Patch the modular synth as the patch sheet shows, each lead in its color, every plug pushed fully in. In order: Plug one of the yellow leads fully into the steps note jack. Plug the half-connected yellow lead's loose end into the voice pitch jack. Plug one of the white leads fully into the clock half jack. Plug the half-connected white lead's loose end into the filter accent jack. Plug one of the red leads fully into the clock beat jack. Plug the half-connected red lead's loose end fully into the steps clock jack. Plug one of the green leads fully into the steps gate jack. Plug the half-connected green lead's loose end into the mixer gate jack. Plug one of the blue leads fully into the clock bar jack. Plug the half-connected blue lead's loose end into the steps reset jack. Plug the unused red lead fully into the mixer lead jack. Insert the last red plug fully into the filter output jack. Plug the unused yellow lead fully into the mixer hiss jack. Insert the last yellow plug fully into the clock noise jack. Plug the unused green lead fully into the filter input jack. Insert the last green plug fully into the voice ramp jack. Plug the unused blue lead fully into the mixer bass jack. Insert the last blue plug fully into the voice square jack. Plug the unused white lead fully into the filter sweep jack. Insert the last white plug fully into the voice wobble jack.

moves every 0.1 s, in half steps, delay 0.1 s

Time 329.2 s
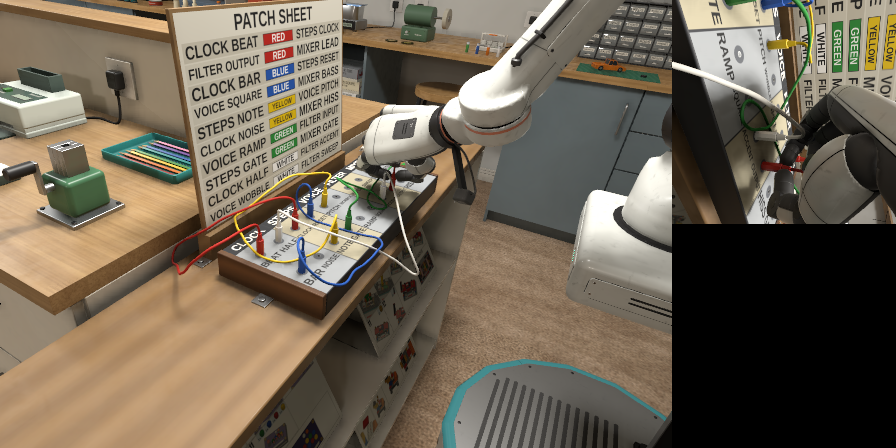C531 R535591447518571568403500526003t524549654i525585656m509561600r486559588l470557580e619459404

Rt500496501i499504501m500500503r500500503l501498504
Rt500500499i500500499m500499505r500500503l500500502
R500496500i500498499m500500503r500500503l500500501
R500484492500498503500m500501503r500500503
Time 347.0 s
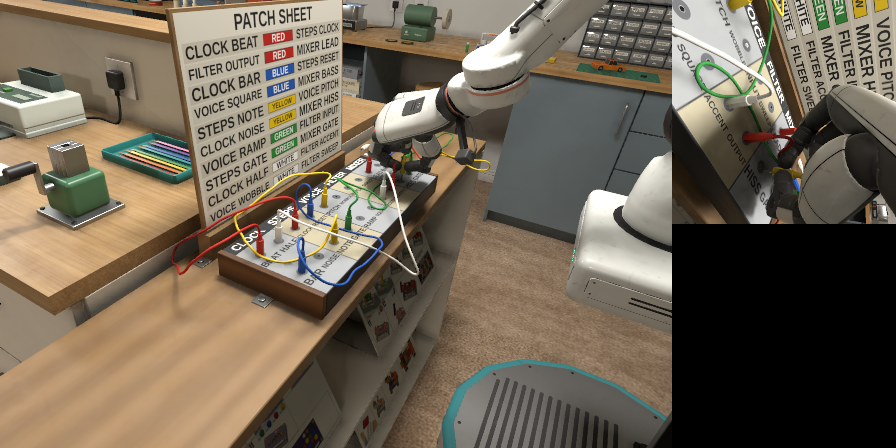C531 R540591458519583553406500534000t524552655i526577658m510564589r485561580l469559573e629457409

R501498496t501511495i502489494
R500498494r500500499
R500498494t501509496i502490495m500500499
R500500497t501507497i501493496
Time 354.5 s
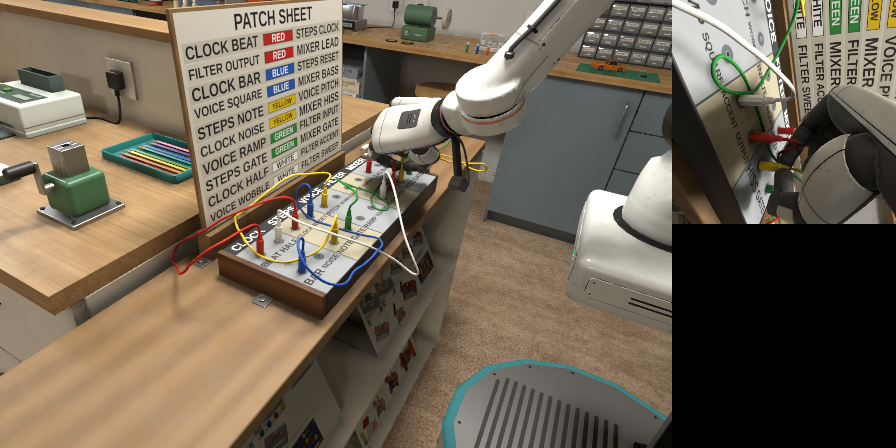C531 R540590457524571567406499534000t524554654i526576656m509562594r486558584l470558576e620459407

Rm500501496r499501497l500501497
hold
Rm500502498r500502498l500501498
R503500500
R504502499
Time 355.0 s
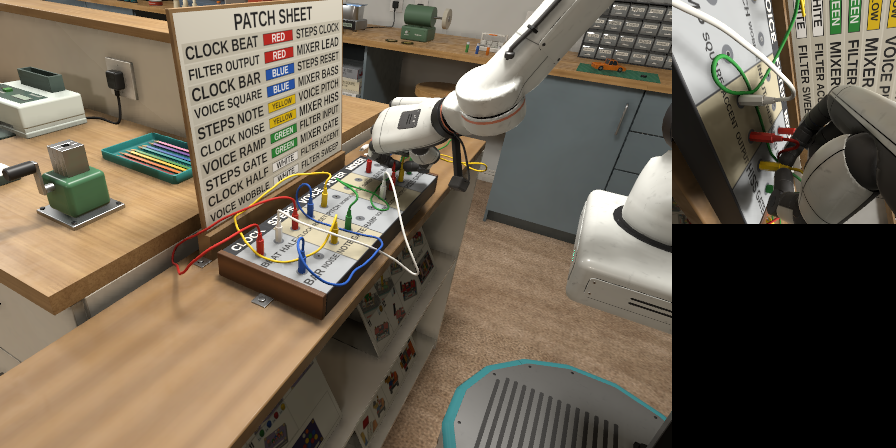C531 R540590457524571567406499534000t524555654i526576656m509563590r486559581l469559573e620459407

R504504499r499502499
R504508499
R504510499
R503512500
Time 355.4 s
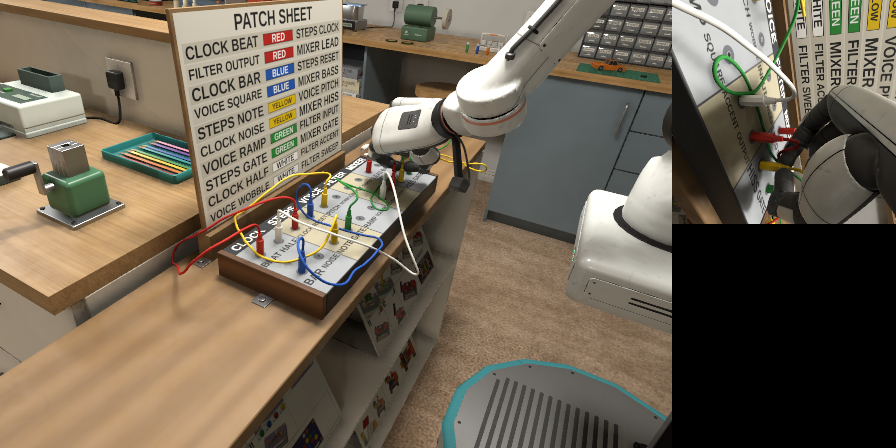C531 R540590457524571567406499534000t524555654i526576656m509564589r485561579l469560572e620459407

R503514500
hold
hold
R506508500t504515493i503484491l500500501
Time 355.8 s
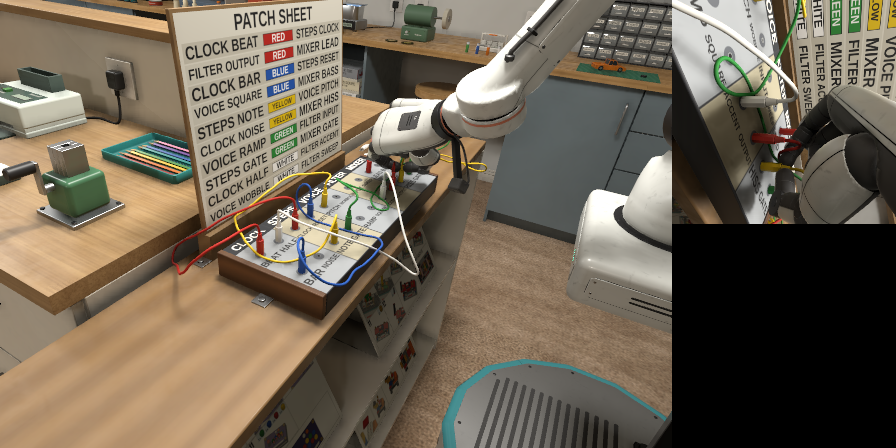C531 R540590457523571566406499534000t523555654i526577656m509564589r485561579l469560572e620459407

R506502500t503508496i502493495m500500503r500498503l501499502
Rt502497500i499505499m500497511r500499507l501497507
Rt500491501i498510500m500499510r500497512l501496510
Rt500490502i498511501m500500509r500498510
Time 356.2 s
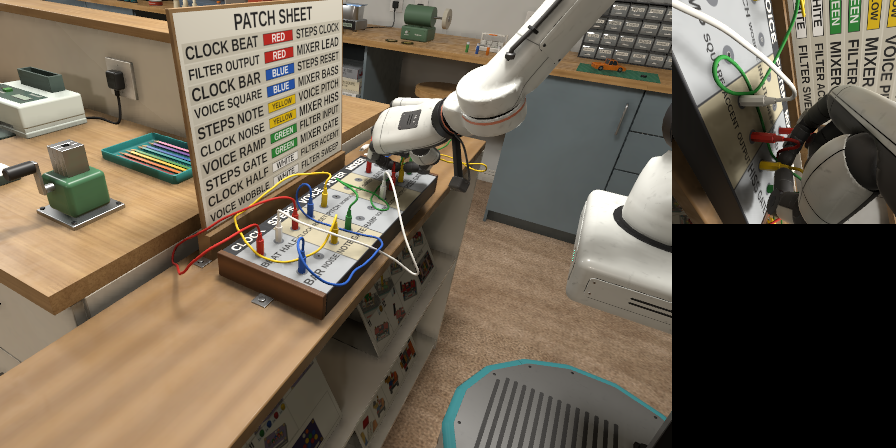C531 R541590457524571566406499534000t524554653i527580656m509562596r485559584l469557577e620459407

Rt500492501i498509501m500500503l501499506
Rt500498500i499503500m499499506r500500503
Ri499499500m499500503r500500502
Ri500498500m500500503
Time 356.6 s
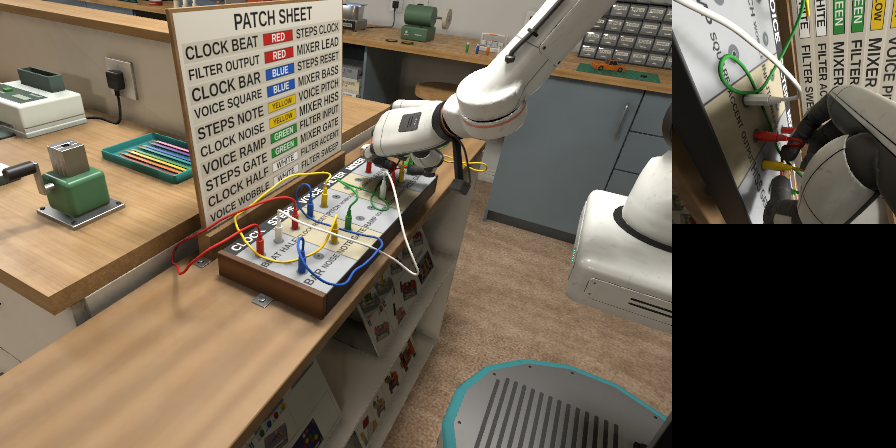C531 R541591457524571567406500534009t524545655i525589657m509561603r486558593l470555584e620459407

Rm500501502
hold
Rm500501502
hold
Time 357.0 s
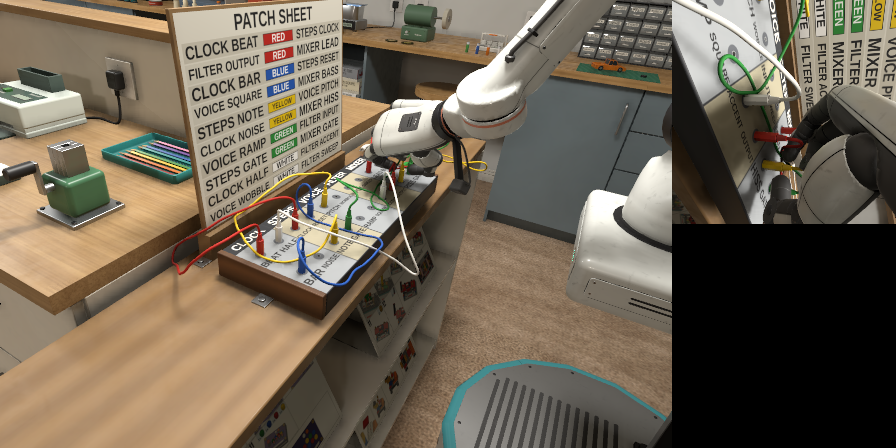C531 R541591457524571567406500534008t524546655i525588657m509562605r486558594l470555585e620459407

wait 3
Rm499500501
hold
R500494497t500499500i500501500
R497478489500498506500m500500501
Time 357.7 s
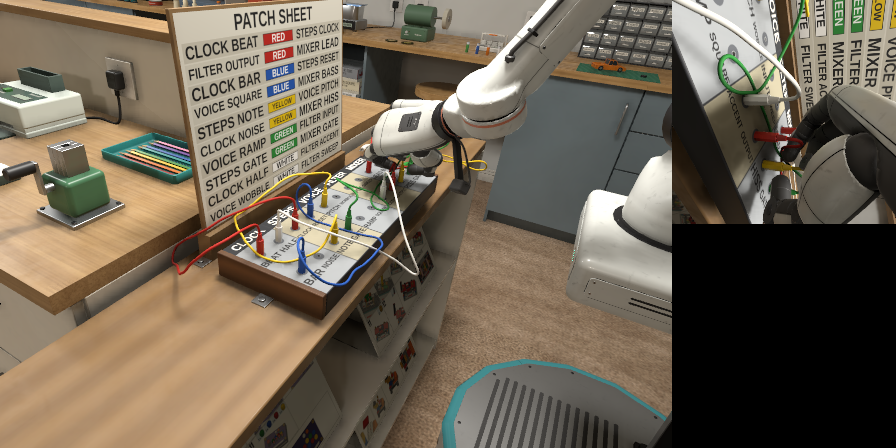C531 R541591457524571567406500534008t524546655i525588657m508562606r486558594l470555585e620459407

R496460482500494511500
R499444479500494514500m500500499
R502436484498500518500m500500499
R503438494494508523500
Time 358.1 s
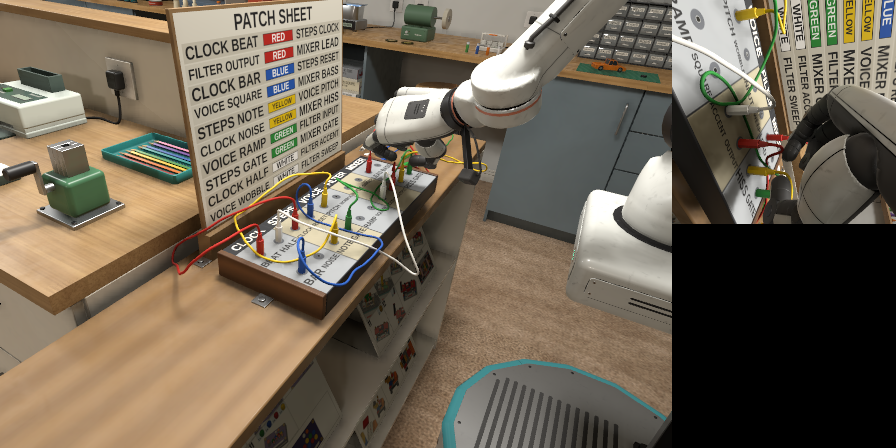C531 R539583453516572567405493531010t524545655i525589657m509562607r486558594l470555585e629457406

R504450501490516524500
R507472510487524521500
R507490516487528518500
R508496517488530517500
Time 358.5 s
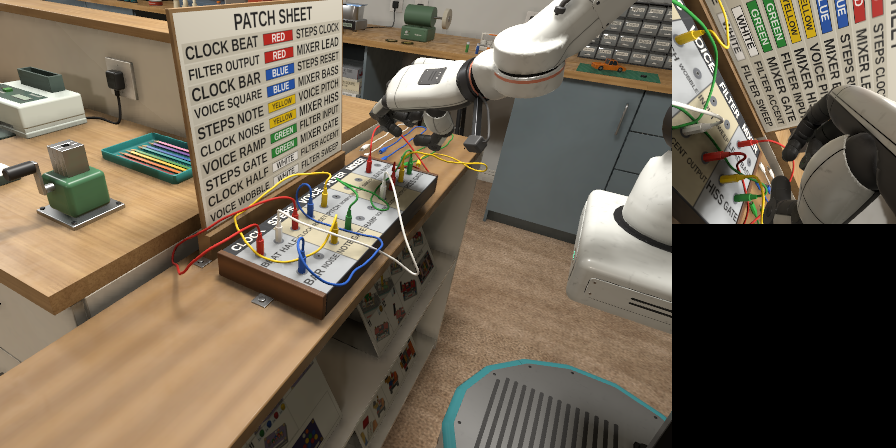C531 R540573453510579561412479542010t524545655i525589657m509562606r486558594l470555585e640455407

R510496516488530517500
R508496517490530518500
R510496519490530518500
R510496516488530517500
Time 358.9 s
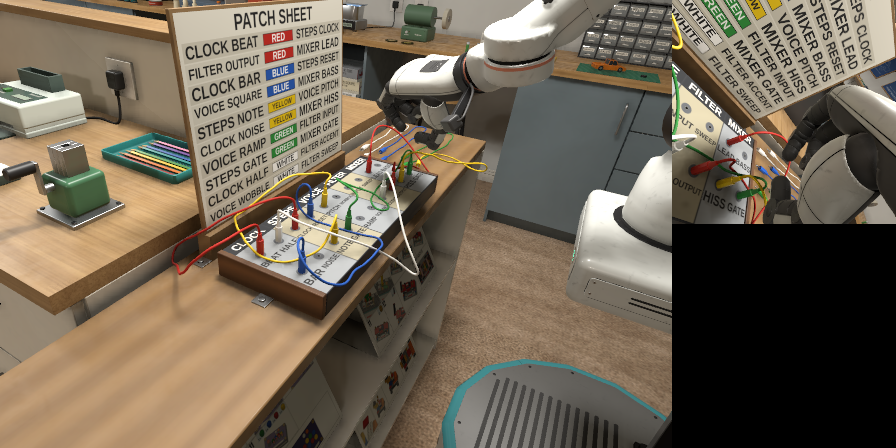C531 R541573456511586550427473563010t524545655i525589657m509562606r486558594l470555585e639456407

R510496516490530515500
R511496517491530517500
R510496516491530517500
R510496516491532517500
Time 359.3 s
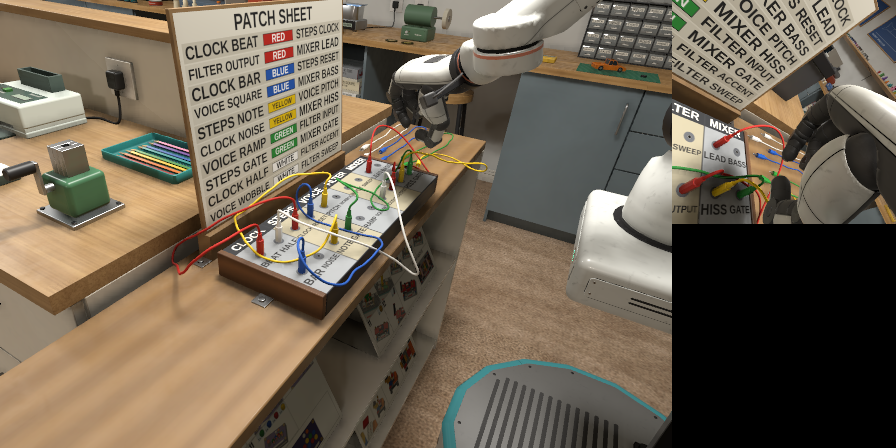C531 R543572459510591540448470580010t524545655i525589657m509562606r486558594l470555585e638456407

R510498516491532517500
R511498517491530517500
R511498514494530517500
R511498514494532517500
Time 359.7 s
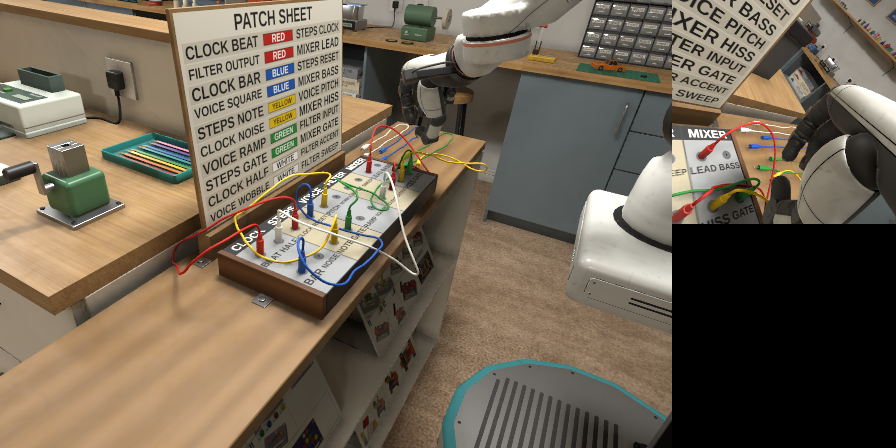C531 R545572462506595531473472592010t524545655i525589657m509562606r486558594l470555585e637456407

R511498514493532515500
R512500516493532515500
R512500516493532515500
R510498516494532514500
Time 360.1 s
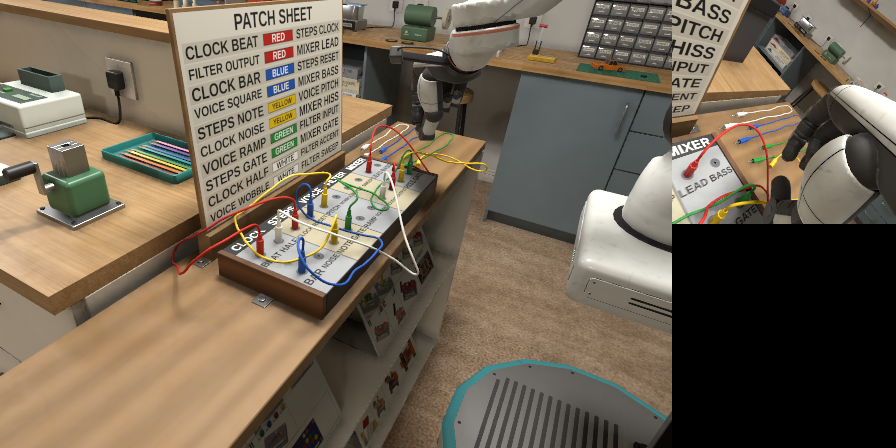C531 R548572465500597524504476597010t524545655i525589657m509562606r486558594l470555585e634456408

R511498514494532514500
R511498514495532515500
R511500514495532515500
R512500513494534514500
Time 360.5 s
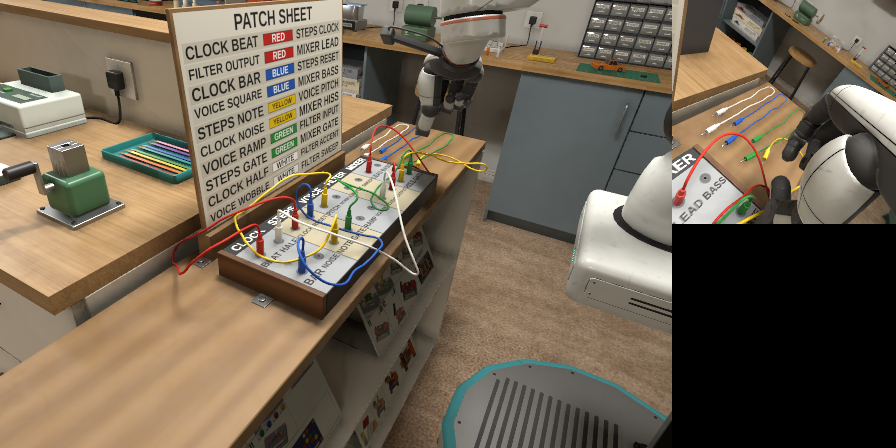C531 R549572468493598521530482594010t524545655i525589657m509562606r486558594l470555585e632456409

R510500513496532513500
R511504514496534513500
R510506513496534513500
R512508513497534511500
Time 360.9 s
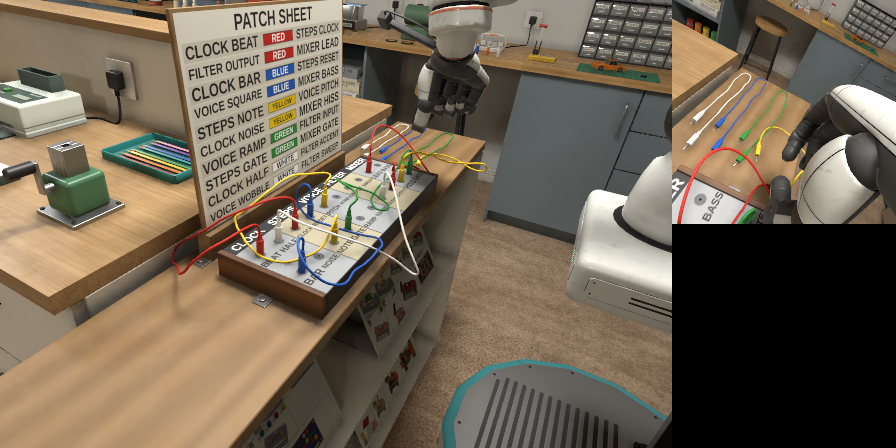C531 R551572470489597520552489585010t524545655i525589657m509562606r486558594l470555585e629457410

R510508513496534510500
R510512513496534510500
R510514513497534508500
R511516512497536508500
